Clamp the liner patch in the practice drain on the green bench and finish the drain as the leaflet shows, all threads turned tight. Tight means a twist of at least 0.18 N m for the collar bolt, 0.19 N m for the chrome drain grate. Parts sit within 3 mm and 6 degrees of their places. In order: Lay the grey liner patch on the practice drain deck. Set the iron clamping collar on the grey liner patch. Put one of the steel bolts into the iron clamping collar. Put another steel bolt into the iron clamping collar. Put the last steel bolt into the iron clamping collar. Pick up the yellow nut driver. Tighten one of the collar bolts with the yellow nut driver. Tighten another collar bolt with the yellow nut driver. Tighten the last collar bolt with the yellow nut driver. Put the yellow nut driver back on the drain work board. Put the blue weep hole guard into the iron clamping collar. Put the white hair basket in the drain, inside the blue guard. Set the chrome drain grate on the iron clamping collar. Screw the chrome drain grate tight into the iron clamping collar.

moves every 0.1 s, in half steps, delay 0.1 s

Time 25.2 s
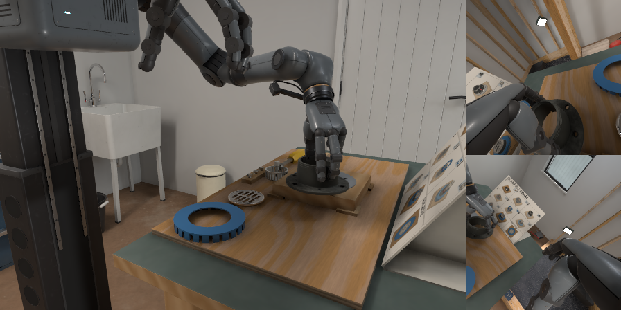C516 R486500351500600500597500475096t517487622i529606623m506607625r482607621e385429318 L544554420500600500474500597079t515502624i528403626m506409625r487458556e481504513

L542494608500436500500e443516547
L536494594500446500500e453516530
L526494567500460498500t505462498r500499500e468510519
L515496534500478498500e485504509
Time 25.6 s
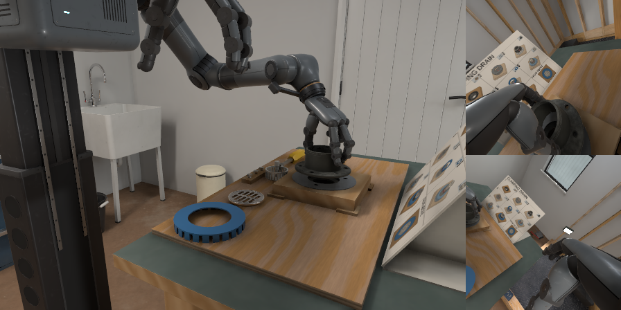C516 R486500351500600500597500475096t517487622i529606623m506607625r482607621e385429318 L552554442500600500437500577079t515502624i528403626m506409625r487458556e471507521

Le496500502
hold
hold
hold
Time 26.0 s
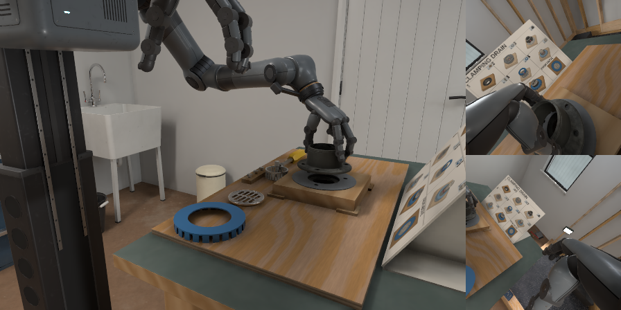C516 R486500351500600500597500475096t517487622i529606623m506607625r482607621e385429317 L553554444501600500432501573079t517502624i528403626m506410625r486457556e471507521

hold
hold
L498494500
Lt502462498i499513502
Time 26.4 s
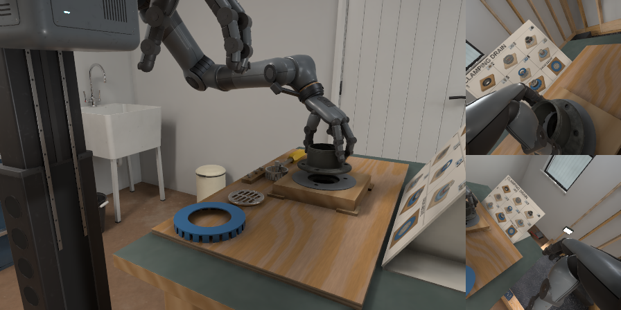C516 R486500351500600500597500475096t517487622i529606623m506607625r482607621e385429317 L553554444501600500432500573079t517502624i528403626m506410625r486457556e471507521

hold
hold
hold
L498492502
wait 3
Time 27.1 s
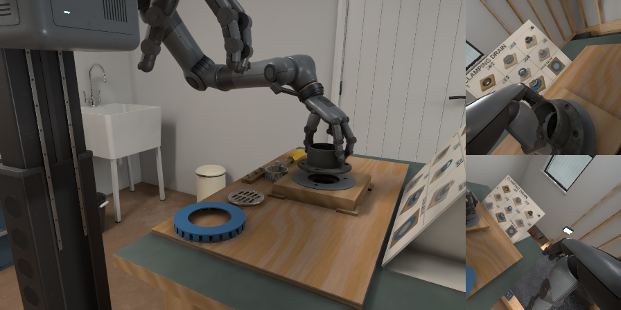C516 R486500351500600500597500475096t517487622i529606623m506607625r482607621e385429318 L553554444501600500432500573079t516502624i528403626m506410625r486457556e471507521

L496506496500502500500
L497518492500504500500
L497520492
L498512496
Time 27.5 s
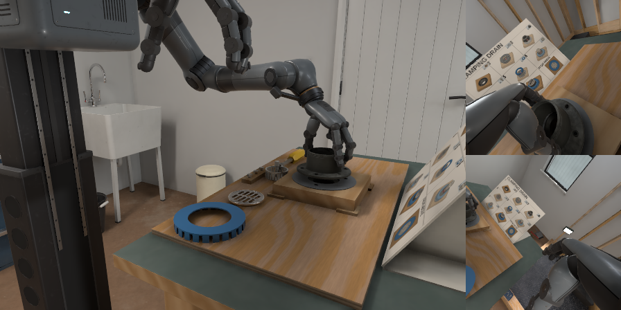C516 R486500351500600500597500475096t517487622i529606623m506607625r482607621e385429317 L553557443500600500433500574079t516502624i528403626m506410625r486457556e471507520

L498510498
L498508500
hold
L498496502
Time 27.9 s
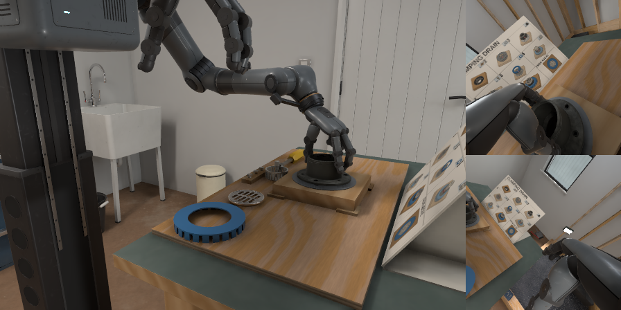C516 R486500351500600500597500475096t517487622i529606623m506607625r482607621e385429318 L553561443501600500433500574079t516502624i528403626m506410625r486457556e470508519

L498494500
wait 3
L498496500
hold
L498496500
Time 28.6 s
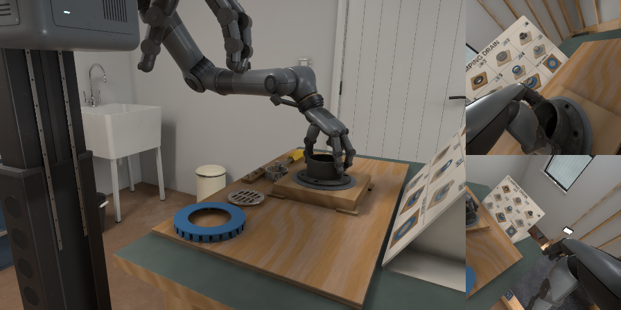C516 R486500351500600500597500475096t517487622i529606623m506607625r482607621e385429318 L553561443501600500433500574079t516502624i528403626m506410625r486457556e470508519

hold
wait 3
L500490500
L500486498
L500492496
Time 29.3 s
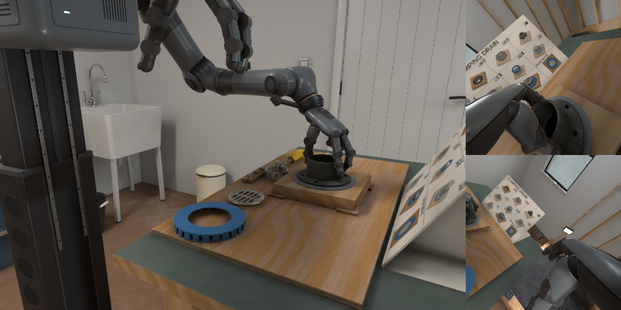C516 R486500351500600500597500475096t517487622i529606623m506607625r482607621e385429318 L553561443500600500433500575079t516502624i528403626m506410625r486457556e471508519

L500500496500498500500
L498502498
hold
hold
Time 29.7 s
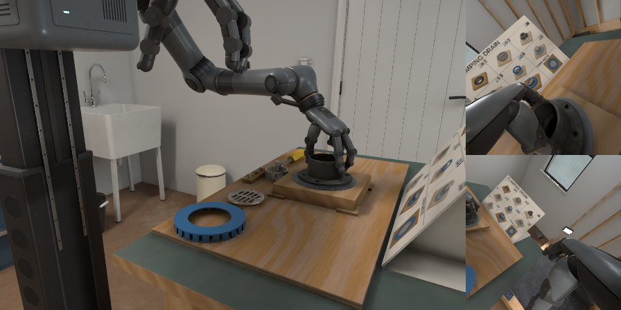C516 R486500351500600500597500475096t517487622i529606623m506607625r482607621e385429317 L553561442501600500433501574079t516502624i528403626m506410625r486457556e471508518

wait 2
Lt502471500i500508502m500513499
L500498500t501490501i500503501m500504500
Lt500501500i500499500m500499500
Lt500502500i500498500m500499500
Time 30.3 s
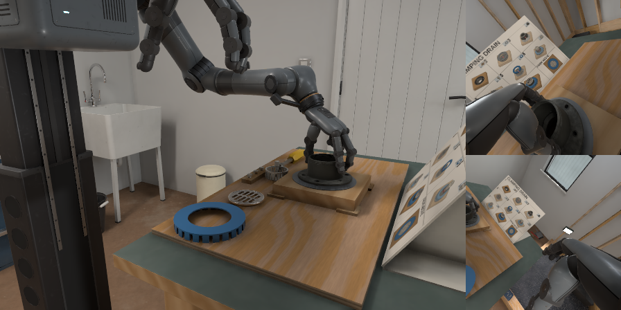C516 R486500351500600500597500475096t517487622i529606623m506607625r482607621e385429317 L553561442501600500433501574080t516502623i528403626m506409625r486457556e471508518

Li500497499m500499500
L500496500t500501500i500497499m500498500
L498480500t500504500i500497499m500493500r500501502
L498460500t501506499i500496499m500488500r500501505
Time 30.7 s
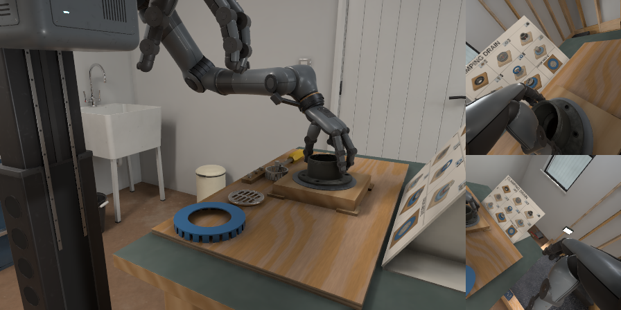C516 R486500351500600500597500475096t517487622i529606623m506607625r482607621e385429318 L553559442501600500433501574088t516507623i528400625m506405625r486457557e471508519

L500444502i500495499r500503507
L500438502t501502500r500502507
L498460500r500501505
L500486500i500499500r500500503
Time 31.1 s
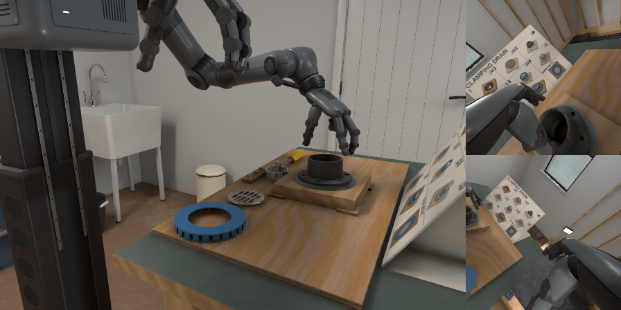C516 R486500351500600500597500475096t517487622i529606623m506607625r482607621e385429317 L553548442501600500433501574096t516512622i529397624m506396625r487460564e472506520

hold
Lr500500501
hold
hold
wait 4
